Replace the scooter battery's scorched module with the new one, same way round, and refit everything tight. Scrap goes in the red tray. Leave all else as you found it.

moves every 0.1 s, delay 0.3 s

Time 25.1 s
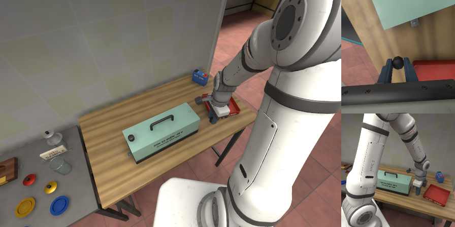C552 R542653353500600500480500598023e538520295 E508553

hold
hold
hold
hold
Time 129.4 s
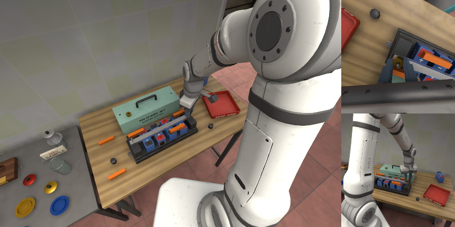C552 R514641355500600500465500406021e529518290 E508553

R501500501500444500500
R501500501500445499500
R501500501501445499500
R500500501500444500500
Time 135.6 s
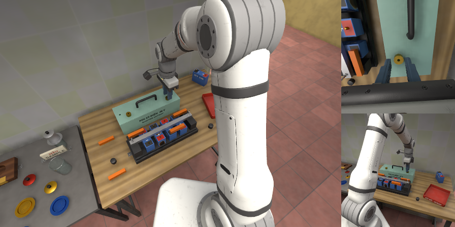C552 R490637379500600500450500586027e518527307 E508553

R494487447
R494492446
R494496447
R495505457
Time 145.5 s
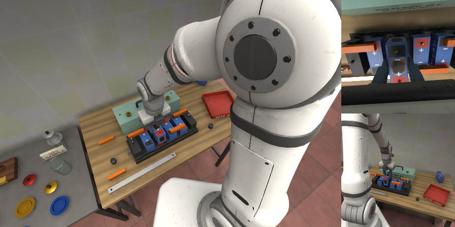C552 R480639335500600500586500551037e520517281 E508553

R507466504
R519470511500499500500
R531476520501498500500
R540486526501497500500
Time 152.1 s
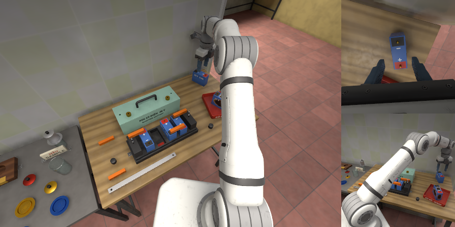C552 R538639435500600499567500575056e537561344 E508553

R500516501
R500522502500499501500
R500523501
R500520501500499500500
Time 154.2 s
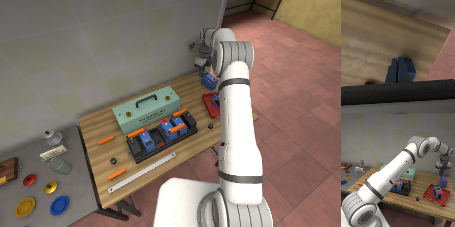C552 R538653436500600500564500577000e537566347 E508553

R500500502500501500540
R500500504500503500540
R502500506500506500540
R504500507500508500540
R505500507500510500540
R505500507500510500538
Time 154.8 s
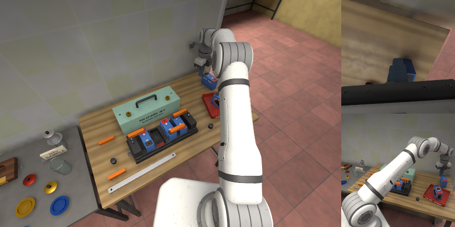C552 R538653437500600500567500575005e538568348 E508553

R505499506501509500500
R505499503501507500500
R506500497500504500500
R508500492
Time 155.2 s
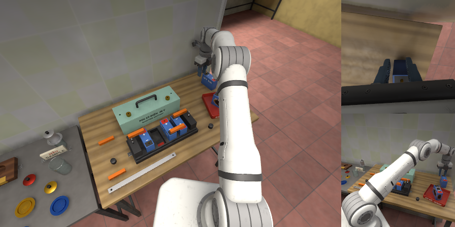C552 R540653440500600500575500566036e538572350 E508553

R512499486500501500500
R514499481
R515499479
R514500480
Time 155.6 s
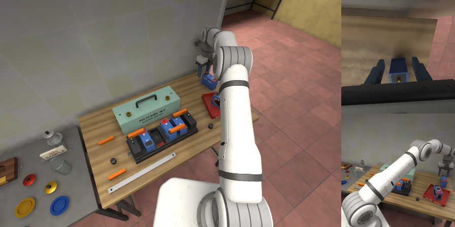C552 R542653439500600500580500560056e540570349 E508553

R512500485
R508499490
R503499495
hold
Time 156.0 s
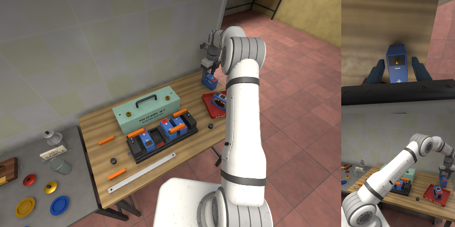C552 R549653430500600500580500560056e543560343 E508553

hold
R500500500500500500460
R500500499500500500460
R500500499500500500460
R500500500
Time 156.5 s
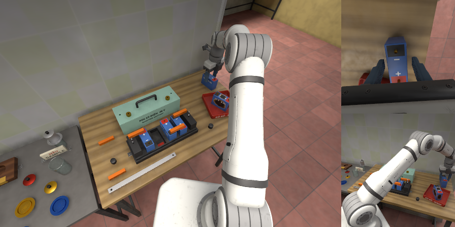C552 R551653428500600500580500560056e544559342 E508553

R500500500500500500460
R500500500500500500461
hold
hold
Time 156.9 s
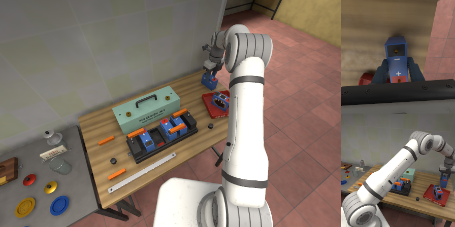C552 R551653428500600500580500560037e544559342 E508553

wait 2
R500493500
R499485499
R496472494
R491462487
R483460477
R475465469500501500500
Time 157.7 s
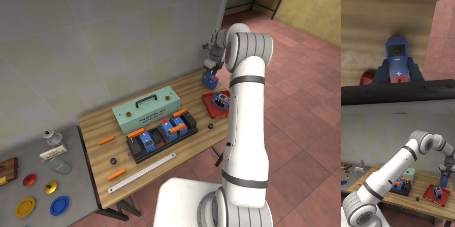C552 R551650428500600500580500560037e544557342 E508553

R471472463
R470477460500502500500
R469481458
R467484458499502500500
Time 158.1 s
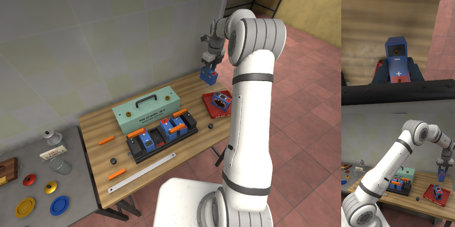C552 R544635419500600501581500559037e540545332 E508553

R467485458
R468485458500501500500
R468485457500502500500
R467485457
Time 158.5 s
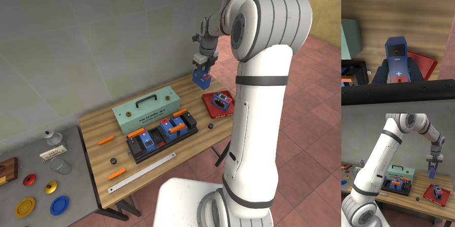C552 R530627401500600501582500557037e534531316 E508553

R467486459499501501500
R468486458499501501500
R468485458500502500500
R467485458500502500500
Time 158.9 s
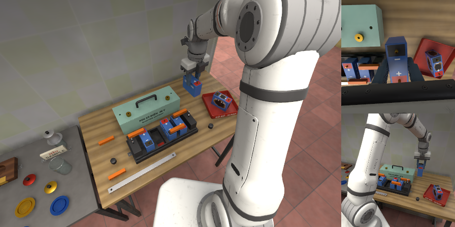C552 R517621383501600501583499555037e530522300 E508553

R467485458
R467486458499501501500
R467487457500502501500
R467489458500502500500
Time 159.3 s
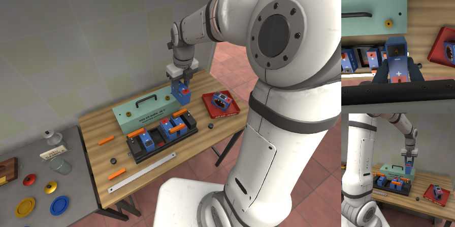C552 R503616365500600501585499553037e528517285 E508553

R469496460
R471505464
R480518475
R489529487
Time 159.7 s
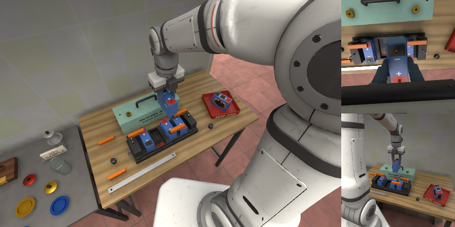C552 R489611346500600501586499551037e529514272 E508553

R495536496499501501500
R499537499
R500537500500500500500
R500536500
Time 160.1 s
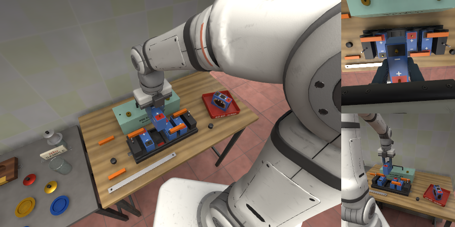C552 R480620335500600500586500551037e527514271 E508553

R500533500
R500529500
R500522500
R500514500
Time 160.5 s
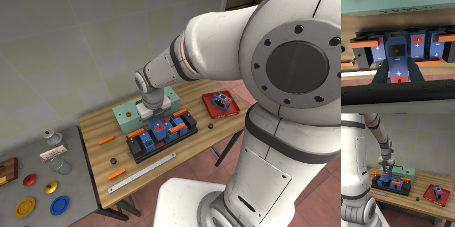C552 R480634335500600500586500551037e522516278 E508553

R500506500
hold
R500499500
hold
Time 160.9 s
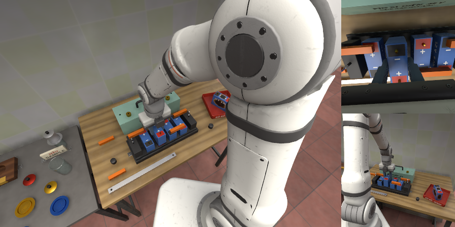C552 R480645335500600500586500551037e518518284 E508553

hold
R500500500
R500502500
R500504500
R500506500
R500506500
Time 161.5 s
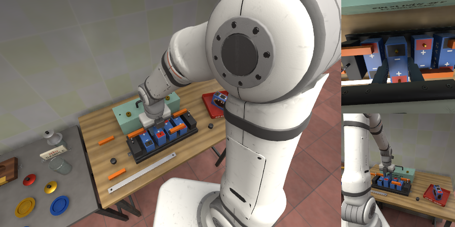C552 R480645335500600500586500551037e517518284 E508553

R500505500
R500505500
R500505500
R500504500
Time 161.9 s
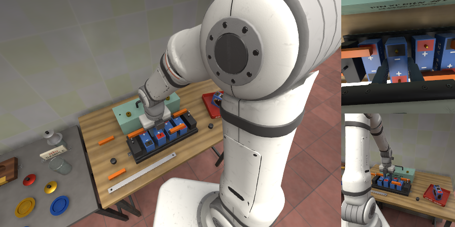C552 R480648335500600500587500550037e516519286 E508553

R500504500
R500505500
R500505500
R500504500
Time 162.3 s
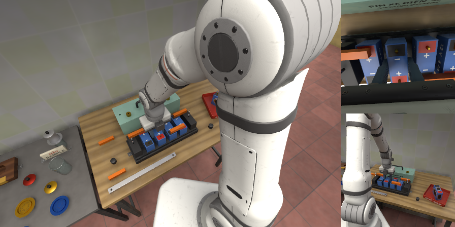C552 R480650335500600500587500550037e515520287 E508553

R500499500
hold
hold
hold
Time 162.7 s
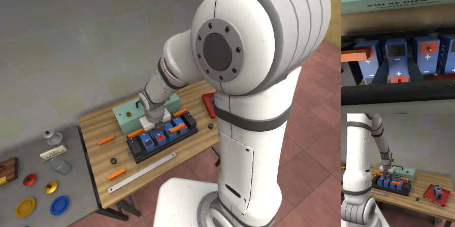C552 R480651335500600500587500550037e514520289 E508553

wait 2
R500500500500499500510
R500499500500499500506
R500493500
R500485500
R501477500
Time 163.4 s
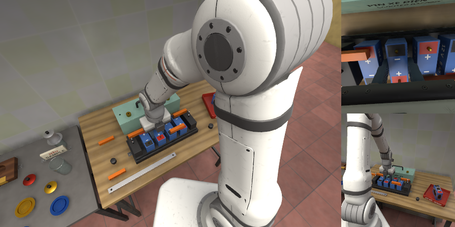C552 R480651335500600500587500550039e514520288 E508553

R500471500
R500468500
R499470498500499500485
R492476491500494500500
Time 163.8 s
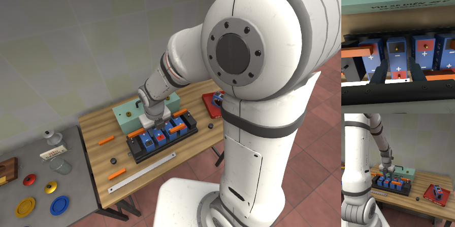C552 R480644335500600500586500551043e519517282 E508553

R482482482500486500500
R471490472500476500500
R464496464500468500500
R461499460499464500500
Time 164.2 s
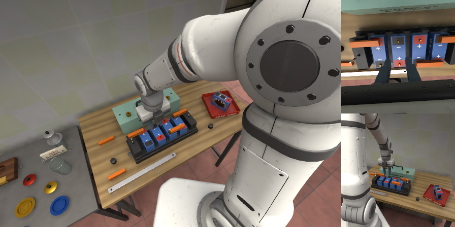C552 R478632332500600500583500556028e523515275 E508553

R461501460499463500500
R461506460500463500500
R461512461500463500500
R464521464499463500500
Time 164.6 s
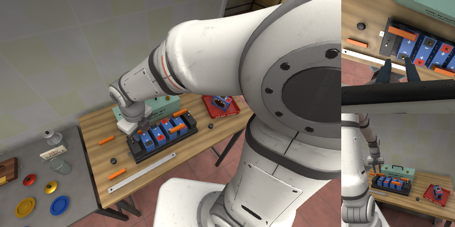C552 R465630319500600500554500584028e521515272 E508553

R469531469499463500500
R478540478499464501500
R486542486499466501500
R493534494500474501500
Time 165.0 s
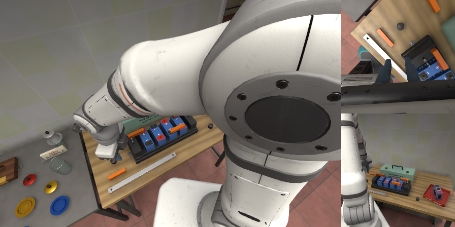C552 R449635303500600500501500600028e512517271 E508553

R498522498500483500500
R501510500500492500500
hold
R500500500
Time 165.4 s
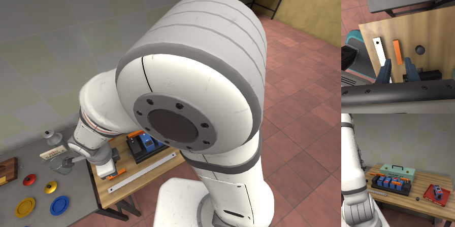C552 R442651296500600500455500589028e498522274 E508553

hold
hold
R500505500
R500511500
R500517500
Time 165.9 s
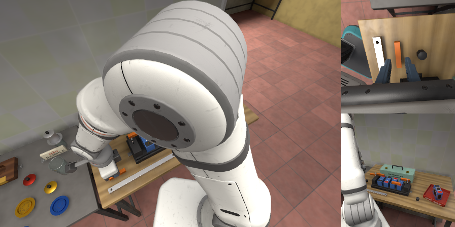C552 R442654296500600500449500586028e496523275 E508553

R500520500
R500517500
R500512500
R500506500
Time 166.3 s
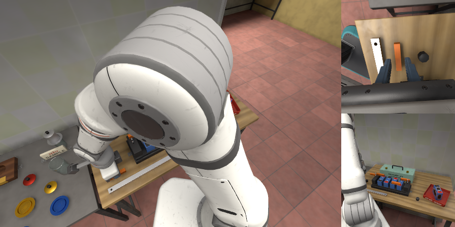C552 R442658296500600500449500586028e493524276 E508553

hold
hold
R500499500500500500472
hold
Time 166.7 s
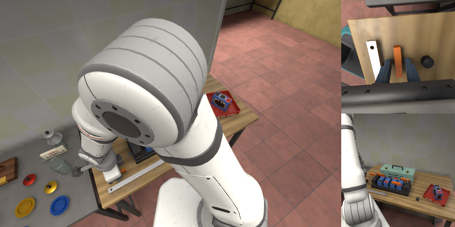C552 R442664296500600500449500586028e489527278 E508553

R500500500
hold
hold
hold
hold
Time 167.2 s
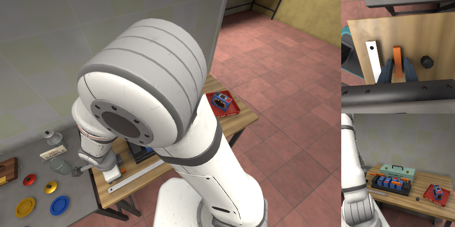C552 R442663296500600500449500586018e489527278 E508553

hold
R500493500
R501485500
R502471501
R504460504
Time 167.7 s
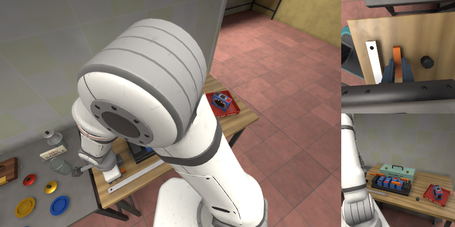C552 R442663296500600500449500586012e489527278 E508553

R510453508
R518453513500501500500
R527460521
R535471527
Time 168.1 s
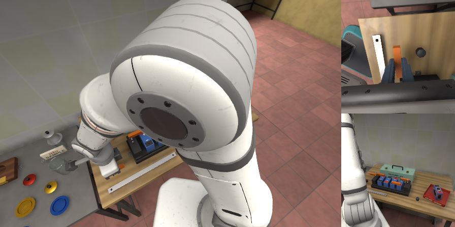C552 R443650297500600500449500586012e498522275 E508553

R540484531
R542493533
R543500535
R542504534
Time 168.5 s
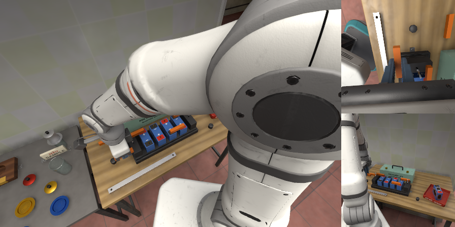C552 R455634306499600499450500586012e515516271 E508553

R536510528
R526514520
R514517511
R505515504
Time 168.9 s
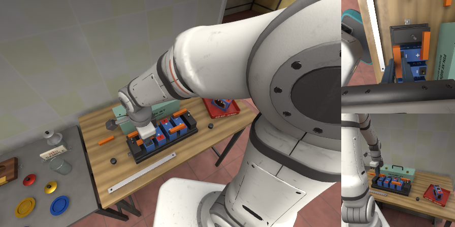C552 R473634320499600499450500586012e523515271 E508553

R501509501
hold
hold
hold
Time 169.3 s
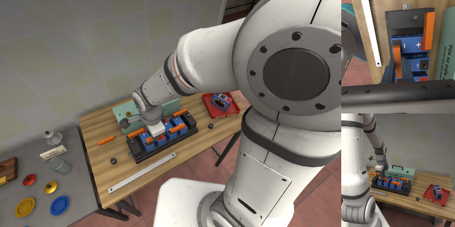C552 R479641324500600500450500586012e522516276 E508553

R499501500
R499502500
R500504500
R500505500
R500505500
R500505500
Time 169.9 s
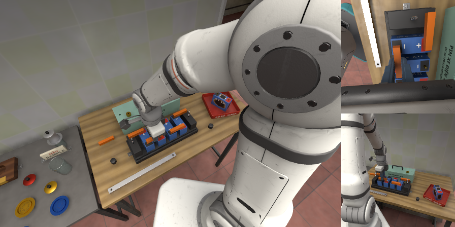C552 R478642325500600500450500586012e521516277 E508553

R500505500
R500506500
R500506500
R500506500
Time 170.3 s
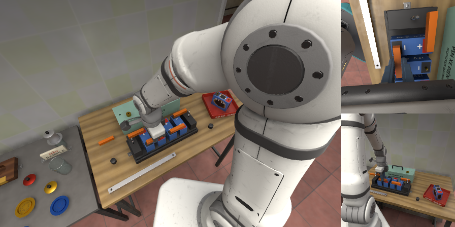C552 R478644325500600500450500586012e519516278 E508553

R500507500
R500508500
R500509500
hold
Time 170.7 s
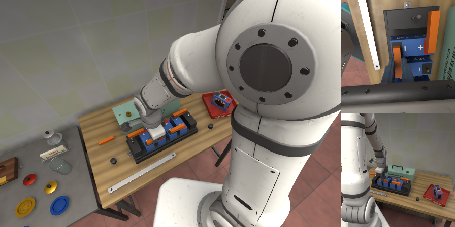C552 R478645325500600500450500586012e519517279 E508553

R500500501
R500500500
hold
hold
hold
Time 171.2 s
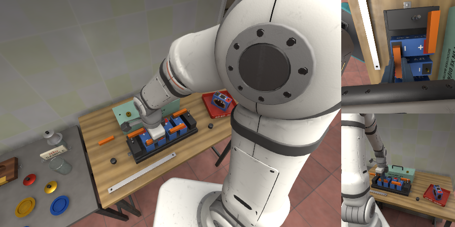C552 R478645325500600500450500586012e519517279 E508553

hold
R500500500500500500512
R500499500
R500494500500500499500
R499486500
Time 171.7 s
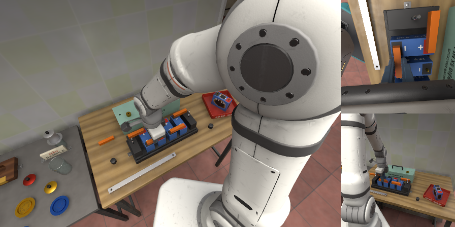C552 R478645325500600500450500586012e519517279 E508553

R498476500
R495470501500500500503
R482471503
R468478505
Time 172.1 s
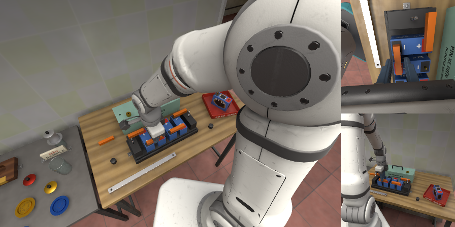C552 R478641324501600500450501586024e520516277 E508553

R455488506500500500500
R449497507
R446503508
R446507509
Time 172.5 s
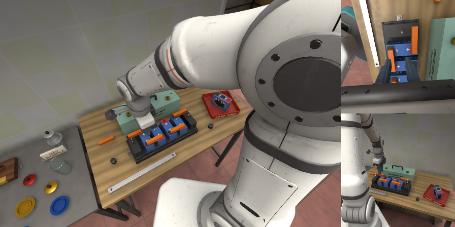C552 R468630326501600500450500586027e522515274 E508553

R447511508
R448515507
R451523507
R457530507
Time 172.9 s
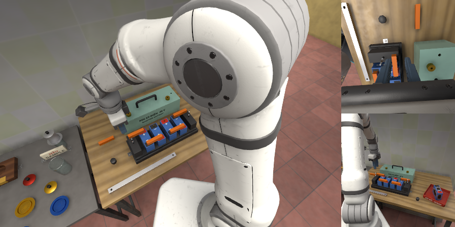C552 R445631330501600500450501586027e508520282 E508553

R467536506
R479538504
R490531502
R496520500
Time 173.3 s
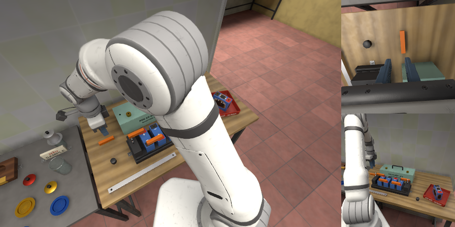C552 R424644333501600500450501586027e487532291 E508553

R499509500
hold
hold
hold
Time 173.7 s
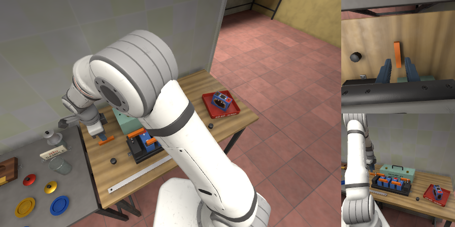C552 R421653333501600500450500586027e482537294 E508553

R501505500
R501511500500499501500
R501518500
R500520500
